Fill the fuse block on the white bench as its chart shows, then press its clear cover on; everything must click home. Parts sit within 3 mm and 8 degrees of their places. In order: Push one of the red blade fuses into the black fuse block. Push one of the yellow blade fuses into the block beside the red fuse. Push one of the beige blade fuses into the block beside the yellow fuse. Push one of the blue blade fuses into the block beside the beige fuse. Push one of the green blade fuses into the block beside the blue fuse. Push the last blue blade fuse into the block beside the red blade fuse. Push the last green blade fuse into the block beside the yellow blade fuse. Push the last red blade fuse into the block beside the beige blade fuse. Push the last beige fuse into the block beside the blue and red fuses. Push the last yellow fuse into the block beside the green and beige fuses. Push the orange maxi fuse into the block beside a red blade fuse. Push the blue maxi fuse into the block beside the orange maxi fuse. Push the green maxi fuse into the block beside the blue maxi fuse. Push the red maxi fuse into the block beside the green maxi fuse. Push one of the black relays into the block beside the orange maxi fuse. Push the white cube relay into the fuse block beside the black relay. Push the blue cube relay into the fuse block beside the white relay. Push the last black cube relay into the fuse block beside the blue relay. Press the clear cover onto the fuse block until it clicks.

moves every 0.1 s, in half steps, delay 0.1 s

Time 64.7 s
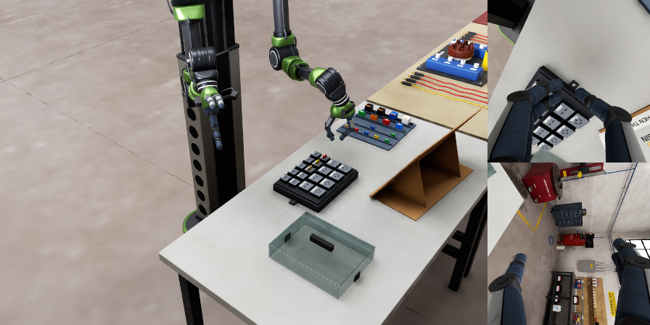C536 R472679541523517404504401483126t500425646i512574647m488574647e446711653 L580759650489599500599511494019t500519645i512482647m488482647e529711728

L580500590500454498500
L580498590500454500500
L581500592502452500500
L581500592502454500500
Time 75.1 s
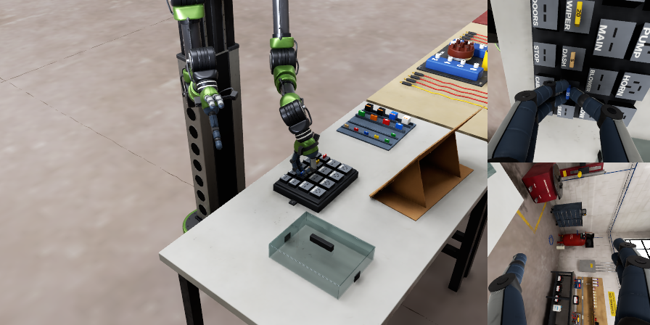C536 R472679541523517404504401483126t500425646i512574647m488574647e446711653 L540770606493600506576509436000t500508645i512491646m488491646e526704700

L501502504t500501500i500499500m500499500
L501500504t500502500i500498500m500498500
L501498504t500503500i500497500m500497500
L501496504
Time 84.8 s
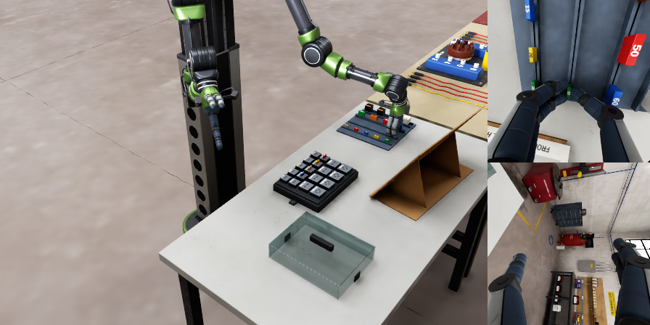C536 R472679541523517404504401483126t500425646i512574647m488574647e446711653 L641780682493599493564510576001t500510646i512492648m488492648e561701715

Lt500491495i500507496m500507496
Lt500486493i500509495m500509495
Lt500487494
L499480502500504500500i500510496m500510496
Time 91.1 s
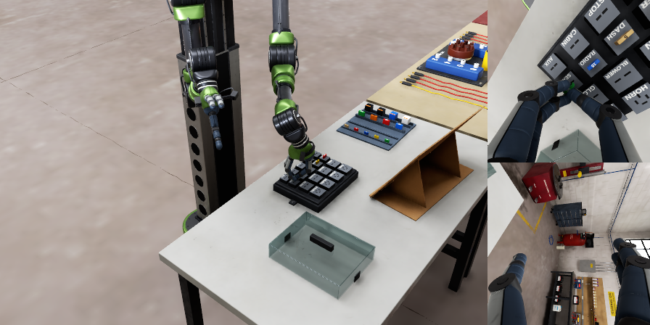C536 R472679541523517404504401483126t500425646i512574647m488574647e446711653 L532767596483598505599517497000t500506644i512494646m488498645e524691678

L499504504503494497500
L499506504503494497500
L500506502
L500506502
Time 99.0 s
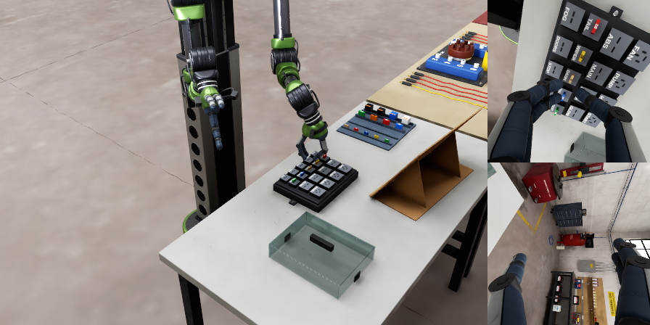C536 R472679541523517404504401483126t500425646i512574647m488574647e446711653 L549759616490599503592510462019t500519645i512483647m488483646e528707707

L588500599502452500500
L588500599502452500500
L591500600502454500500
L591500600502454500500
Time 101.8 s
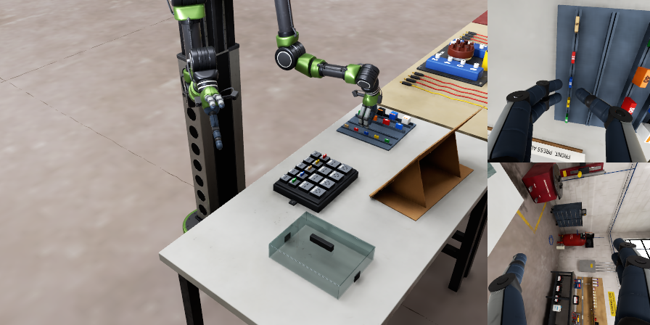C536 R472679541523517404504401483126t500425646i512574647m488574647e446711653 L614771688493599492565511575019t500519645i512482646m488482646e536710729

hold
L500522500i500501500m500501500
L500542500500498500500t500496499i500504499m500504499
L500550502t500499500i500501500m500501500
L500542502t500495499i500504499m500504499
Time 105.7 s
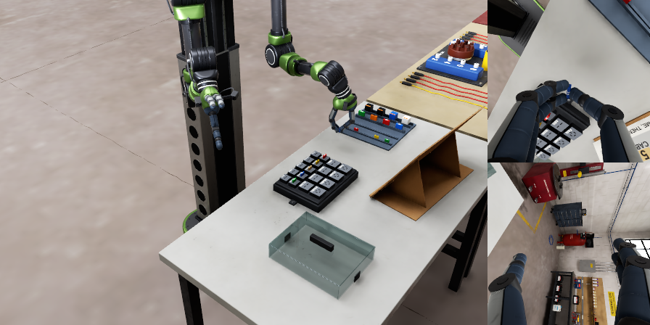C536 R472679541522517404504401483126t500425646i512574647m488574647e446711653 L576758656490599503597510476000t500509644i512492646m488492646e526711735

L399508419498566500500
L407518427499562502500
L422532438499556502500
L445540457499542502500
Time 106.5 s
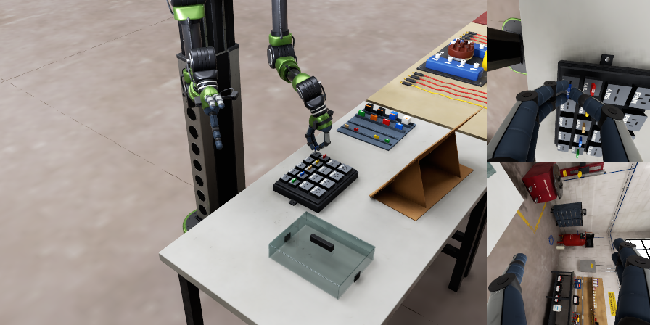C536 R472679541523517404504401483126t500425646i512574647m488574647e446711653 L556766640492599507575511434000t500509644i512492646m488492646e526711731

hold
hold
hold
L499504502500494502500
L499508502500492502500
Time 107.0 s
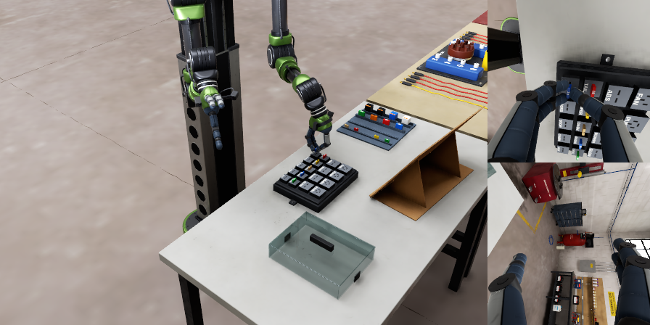C536 R472679541523517404504401483126t500425646i512574647m488574647e446711653 L556767640492599507575510434000t500509644i512492646m488492646e526711731

L498510500500492502500
L500508500
L500508502
L499510504
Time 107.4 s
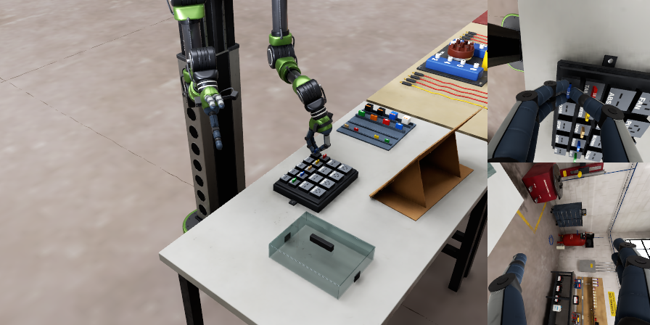C536 R472679541523517404504401483126t500425646i512574647m488574647e446711653 L556769639491599507577511437000t500509644i512492646m488492646e526711731

L499512504
L499516504
L499516504
L499518504
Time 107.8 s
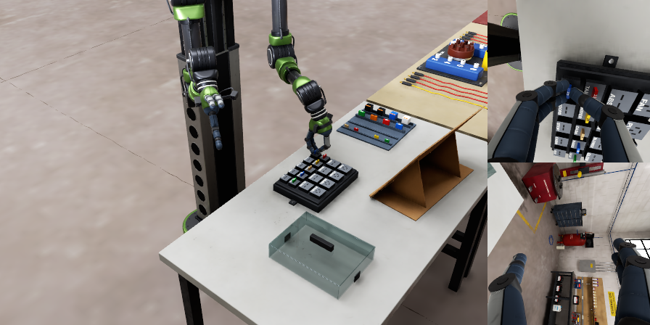C536 R472679541523517404504401483126t500425646i512574647m488574647e446711653 L556770640491599507577511437000t500508644i512492646m488492646e526711731

hold
hold
Lt500491497i500510496m500511496
hold
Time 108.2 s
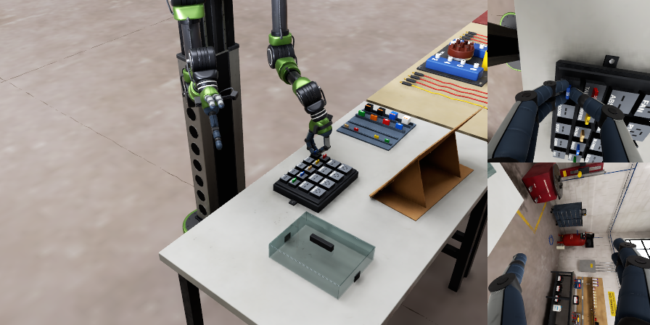C536 R472679541523517404504401483126t500425646i512574647m488574647e446711653 L556771639491599506577511437000t500508644i512492646m488491646e526711731

hold
L499508504t500495498i500505498m500506498
L499504504t500500499i500501500m500501500
L499502502t500502500i500499500m500499500
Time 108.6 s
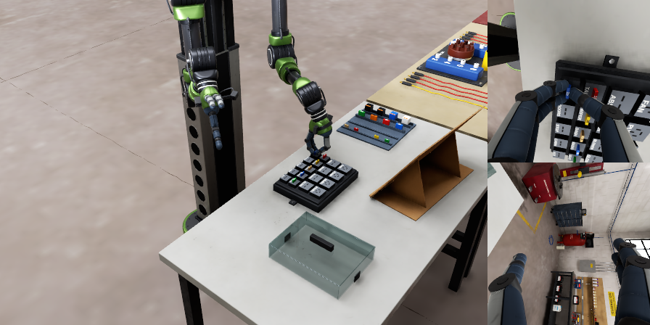C536 R472679541523517404504401483126t500425646i512574647m488574647e446711653 L556771639491599507577511437000t500508644i512491646m488491647e526711731

L499500502t500503500i500497500m500497500
L500498502498500500500t500503500
L500496502
L500494502
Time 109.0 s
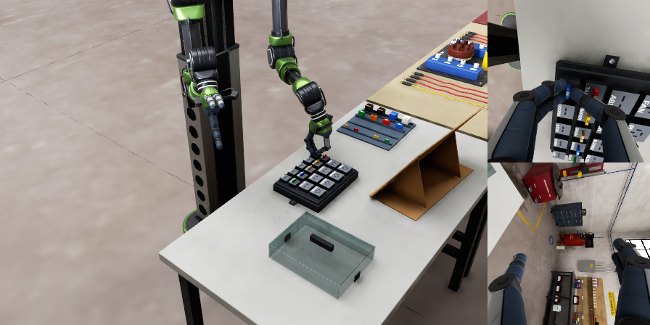C536 R472679541523517404504401483126t500425646i512574647m488574647e446711653 L556771639491599507577511437005t500511644i512488646m488488647e526711731

L499492502t500501501i500499500m500499500
Lt500502501i500499500m500499500
Lt500502501i500498500m500498500
Lt500502501
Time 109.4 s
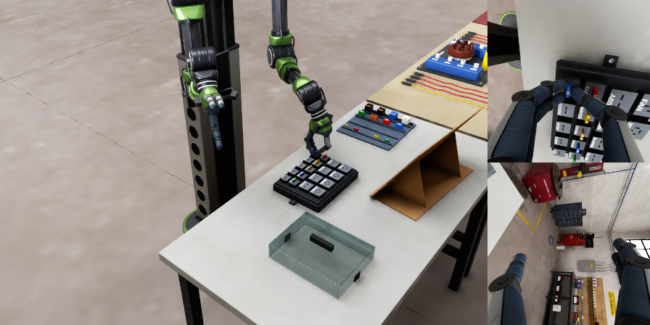C536 R472679541523517404504401483126t500425646i512574647m488574647e446711653 L556770639491599506577511437009t500513645i512487646m488487647e526711731

Lt500502501
hold
L500498502
L501490504502504500500
L501484504501508498500
L501484504501508498500
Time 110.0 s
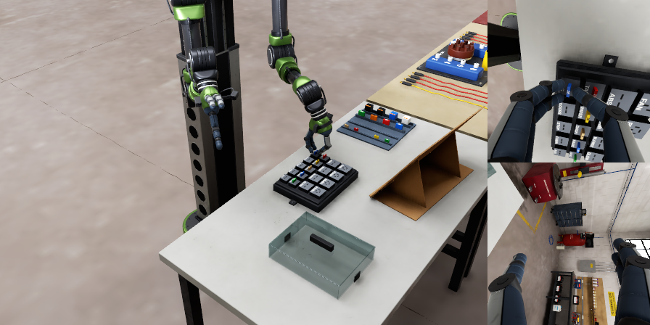C536 R472679541523517404504401483126t500425646i512574647m488574647e446711653 L556769640491599507576511436011t500515645i512486646m488486647e526711731

L499488502
L499494502
hold
hold
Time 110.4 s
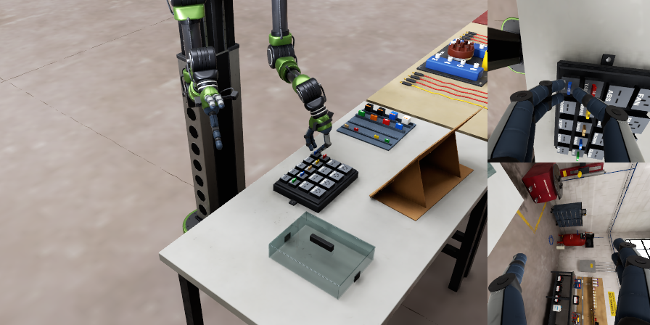C536 R472679541523517404504401483126t500425646i512574647m488574647e446711653 L556767640492599507575511434011t500515645i512486646m488486647e526711731

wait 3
L501500504
hold
hold
L500498502
hold
hold
Lt500492498i500508497m500508497
hold
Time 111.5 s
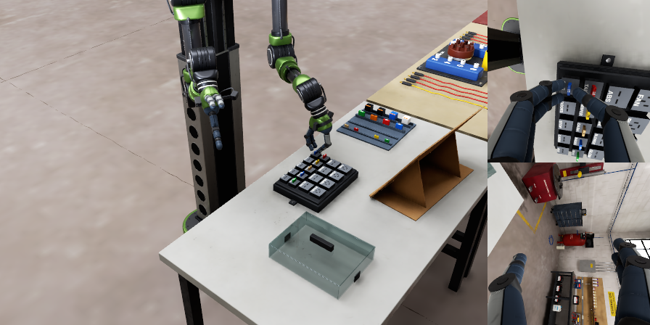C536 R472679541523517404504401483126t500425646i512574647m488574647e446711653 L556767640492599507575511434011t500514645i512486646m488486647e526711731

Lt500492498i500507498m500508497
Lt500495499i500506498m500506498
hold
Li500503499
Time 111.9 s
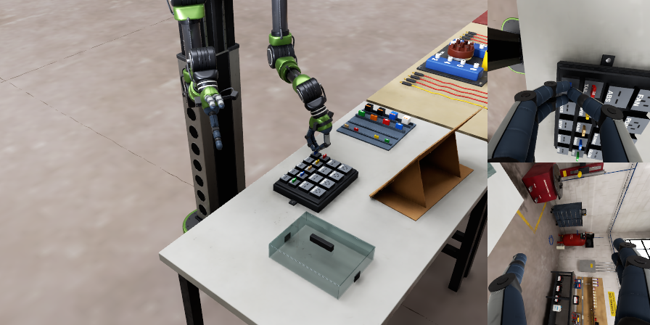C536 R472679541523517404504401483126t500425646i512574647m488574647e446711653 L556767640492599507575511434000t500506643i512495643m488495643e526711731

hold
Li500502500
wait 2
L499500502
L498502500
L497506503
L499510502
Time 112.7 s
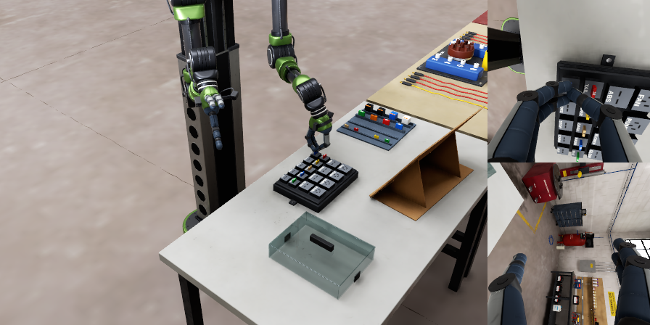C536 R472679541523517404504401483126t500425646i512574647m488574647e446711653 L556768640492599508575511434000t500506644i512496644m488496643e526711731

L499514504
L497518505i500503499
L497518505t500497500m500503500
Lt500496499i500504499m500504500
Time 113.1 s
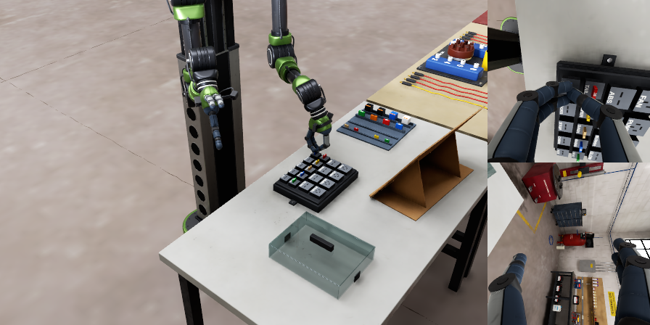C536 R472679541523517404504401483126t500425646i512574647m488574647e446711653 L556769640493599507575510434000t500506644i512496643m488496643e526711731

Lt500495499i500503499m500505500
Lt500494498
Lm500503500
L499514504t500495498i500502499m500502500
L499510504500500500500t500499500i500501500m500501500
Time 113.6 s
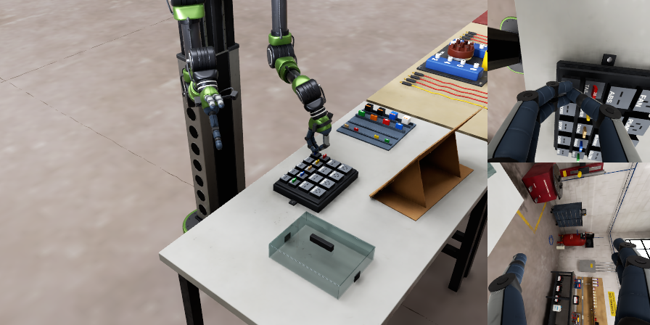C536 R472679541523517404504401483126t500425646i512574647m488574647e446711653 L556768640492599507575510434000t500505644i512496643m488496644e526711731

L499504504t500501500i500499500m500499500
L499500502t500503500i500498500m500498500
L500490502t500504500i500496500m500496500
L507468504500494500500t500505500i500495500m500495500
L519446510500486500500t500511501i500491502m500490502
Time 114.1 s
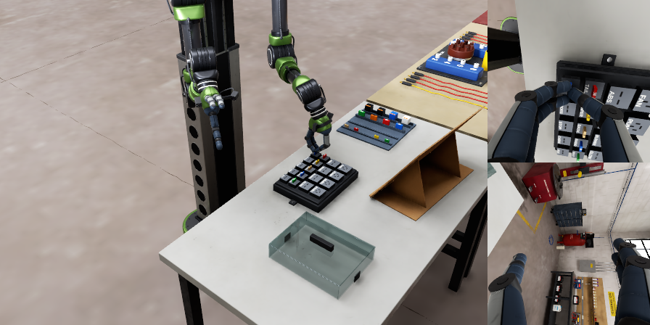C536 R472679541523517404504401483126t500425646i512574647m488574647e446711653 L556767640492599507575510435000t500509644i512493643m488493643e526711731

L549446524500470500500i500491502m500491502
L578460535500454500500t500507501i500492502m500492502
L603478546500442500500i500495502m500495502
L614490550500436500500
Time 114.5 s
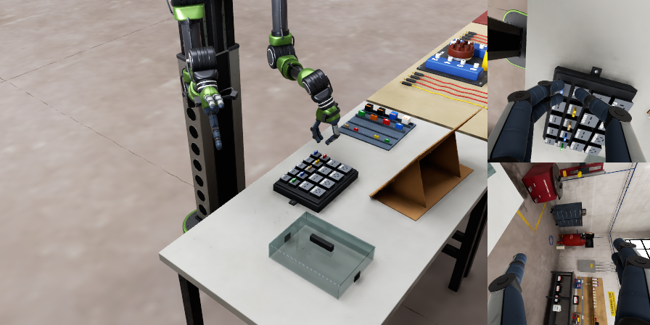C536 R472679541523517404504401483126t500425646i512574647m488574647e446711653 L567759644491599504588510454017t500518645i512484646m488484646e527711731

L618496551502434500500
L618498551502432500500
L619500553501432498500i500499500
L619498553501432498500
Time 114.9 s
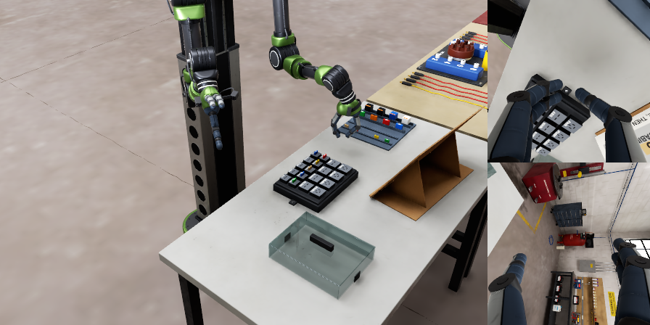C536 R472679541523517404504401483126t500425646i512574647m488574647e446711653 L588759653489599501599511492019t500519645i512482646m488482647e531711727

L619500553501432498500
L619500553500432500500
L619500553500432500500
L619502553501434498500
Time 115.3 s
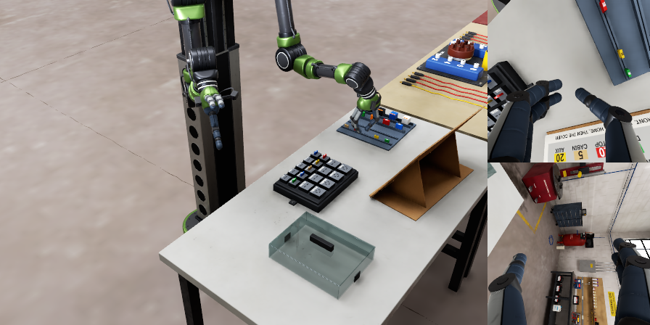C536 R472679541523517404504401483126t500425646i512574647m488574647e446711653 L608759662489599496594511532019t500519645i512482646m488482647e539709721

L616508551501434498500
L610520549501434498500
L591538540500440500500
L566552530500452500500
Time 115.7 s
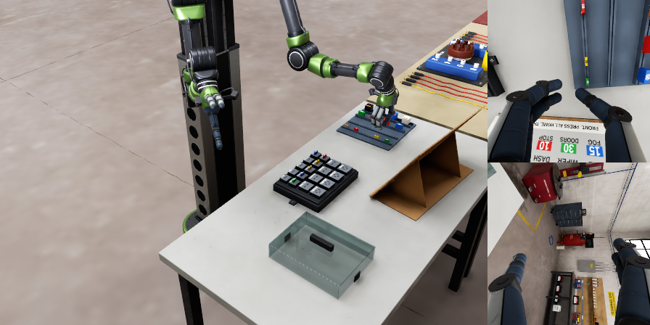C536 R472679541523517404504401483126t500425646i512574647m488574647e446711653 L627762670492599493575511565019t500519645i512482646m488482647e551705716

L537550518500470500500
L514538509501486498500
L503522503
L498512500
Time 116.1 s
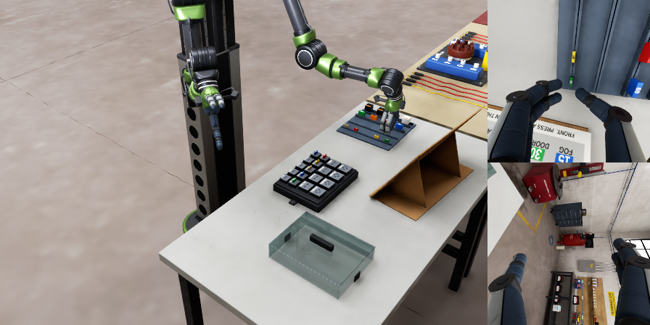C536 R472679541523517404504401483126t500425646i512574647m488574647e446711653 L632770672493599492565511575019t500519645i512482646m488482647e555704714

L498506500
hold
hold
hold
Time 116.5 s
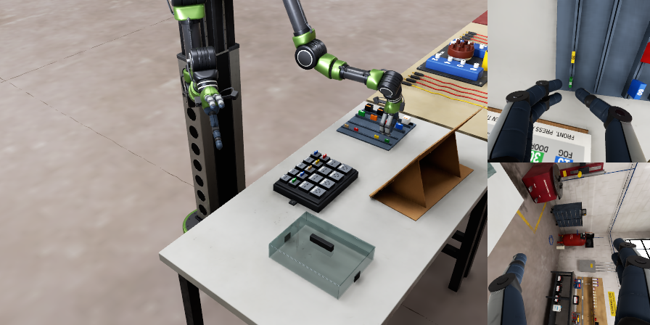C536 R472679541523517404504401483126t500425646i512574647m488574647e446711653 L632771672493599492566510575019t500519645i512482646m488482647e555704714

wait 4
L498498500
hold
hold
L499518502498498500500t500499500i500501500m500502500
L499538502498496500500t500495499i500504499m500505499
L499548502t500498500i500501500m500502500
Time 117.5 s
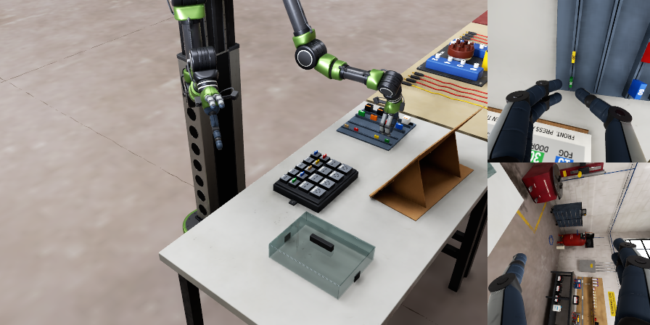C536 R472679541523517404504401483126t500425646i512574647m488574647e446711653 L632772672493599492565511575018t500518645i512482646m488483647e556703714

L500542502t500494498i500505498m500505498
L500528502t500501501i500500501m500499501
L500516502t500502501i500500501m500498501
Lm500497501
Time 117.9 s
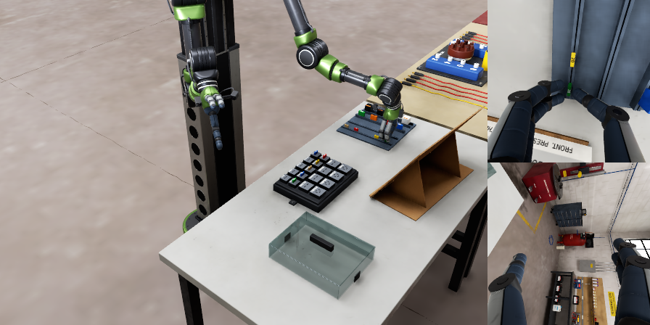C536 R472679541523517404504401483126t500425646i512574647m488574647e446711653 L632779672493599492564511576012t500515645i512485646m488486646e557703713

hold
hold
L498500500
L498502500502500500500
hold
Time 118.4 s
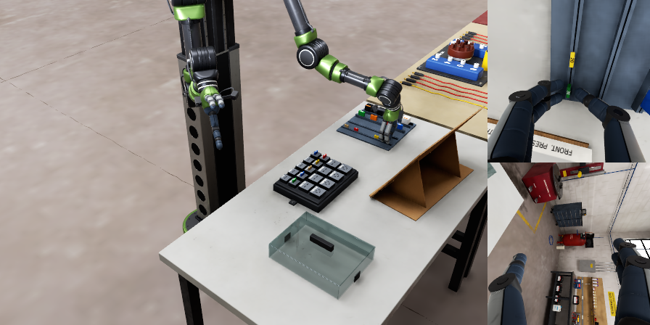C536 R472679541523517404504401483126t500425646i512574647m488574647e446711653 L632780672493599492564511576015t500517645i512484647m488484647e557703713

hold
hold
L499498502t500496500i500505500m500505500
Lt500495500
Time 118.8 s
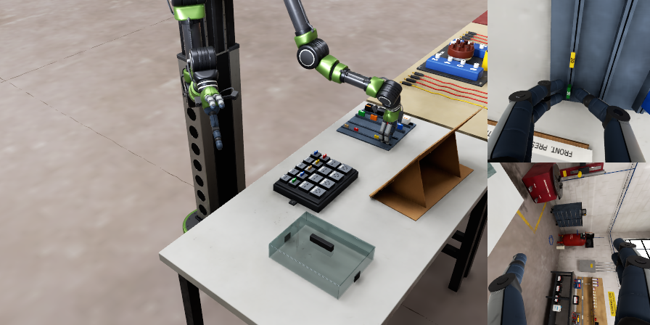C536 R472679541523517404504401483126t500425646i512574647m488574647e446711653 L632780672493599492564510576014t500516646i512485647m488485647e557703713

Lt500495500i500506500m500505500
Lt500495500i500506500m500506500
Lt500495500i500506500m500506500
Lt500495500i500506500m500506500
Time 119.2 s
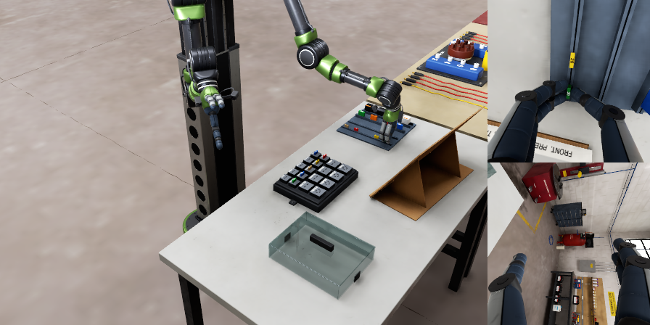C536 R472679541523517404504401483126t500425646i512574647m488574647e446711653 L632780672493599492564510576002t500510646i512491647m488491647e557703713

Lt500497499i500503499m500503499
Lt500493496i500506497m500506497
Lt500488494i500509495m500509495
Lt500487493i500510495m500510495
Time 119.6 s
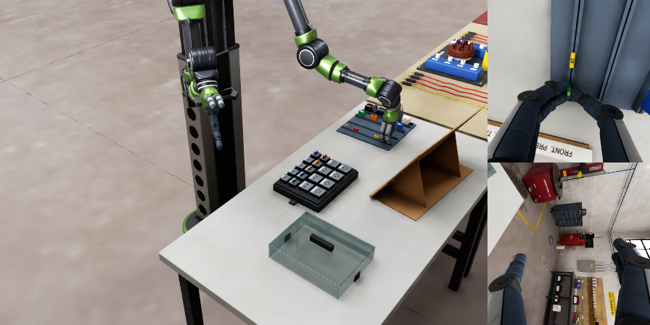C536 R472679541523517404504401483126t500425646i512574647m488574647e446711653 L632780672493599493564510576000t500509645i512492647m488492647e557703713

L500492502500502500500t500487494i500511495m500511495
L499466502500508500500
L498434500500514500500
L489410496500526500500
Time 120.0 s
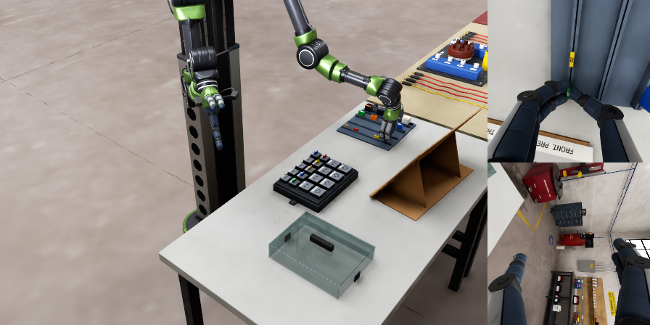C536 R472679541523517404504401483126t500425646i512574647m488574647e446711653 L632778672493599493566510574000t500509645i512492647m488492647e557703713

L475404489500538500500
L450418479500546500500
L429436467500548500500
L411460459500548500500
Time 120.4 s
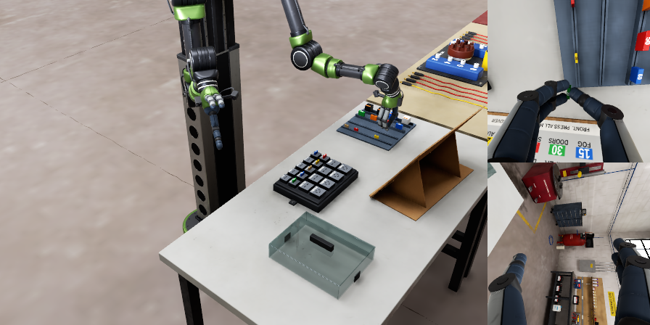C536 R472679541522517404504401483126t500425646i512574647m488574647e446711653 L626761669492600495583510555000t500509645i512492647m488492647e549706717

L403476455500546500500
L399490455500546502500
L399496454499548502500
L399498455499548502500
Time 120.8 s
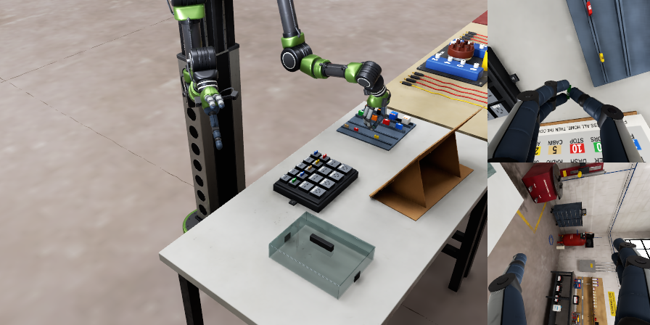C536 R472679541522517404504401483126t500425646i512574647m488574647e446711653 L609758660490600498595510530000t500509645i512492647m488492647e540709720

L401498453498548500500
L401500453500546500500
L399500454500546500500
L401500455499546502500
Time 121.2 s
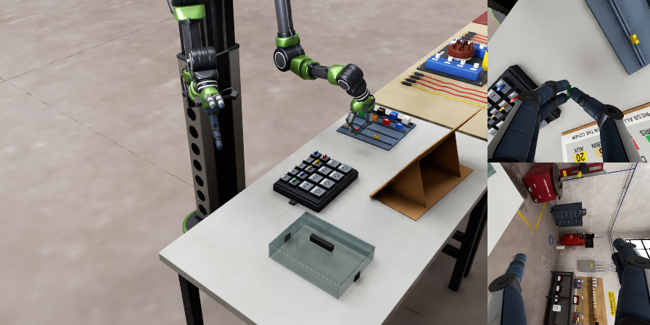C536 R472679541522517404504401483126t500425646i512574647m488574647e446711653 L592758652490600500600510503000t500509645i512492647m488492647e533710724

L399500455499548502500
L401498455499548502500
L399498455498548500500
L401500455498546500500
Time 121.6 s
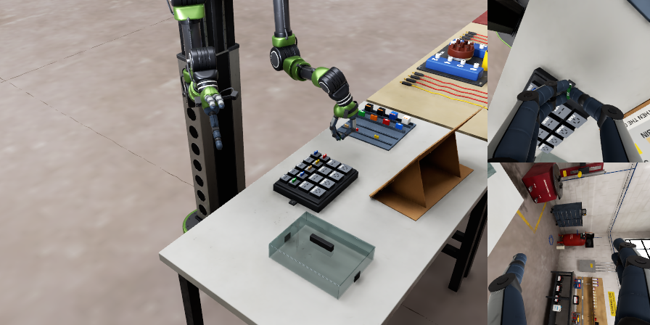C536 R472679541522517404504401483126t500425646i512574647m488574647e446711653 L575758644490599503596510474000t500509645i512492647m488492647e529711726

L399500454499546502500
L401504453500546502500
L403510455500546502500
L412524459498544500500
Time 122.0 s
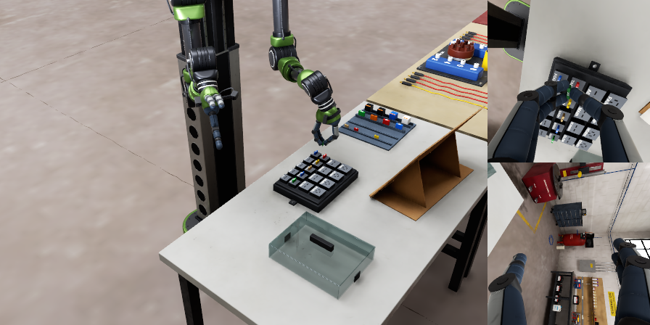C536 R472679541522517404504401483126t500425646i512574647m488574647e446711653 L560759637491599506587510452000t500509645i512492647m488492647e528711726

L427536468498540500500
L452540480498526500500
L476534493499514502500
L494522499
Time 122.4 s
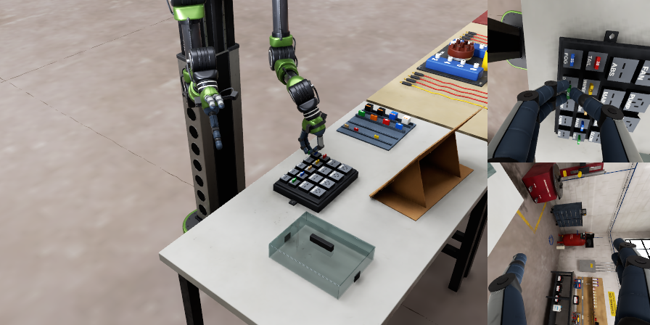C536 R472679541523517404504401483126t500425646i512574647m488574647e446711653 L548765631493599507575510434000t500509645i512492647m488492647e527711724

L499514502
L500506502
hold
L501500504
